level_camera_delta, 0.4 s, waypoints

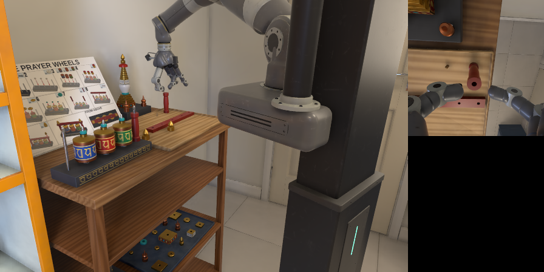R -168 282 1400, 1 100 3, 50 -3 87, 37, tips 0 -31 158, 30 123 159, 0 29 160, -30 119 162. Base. Camera 396, 1 34 94, 100 -2 0

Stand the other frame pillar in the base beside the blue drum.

R499528501t500499500i500503498m500500500r500507494
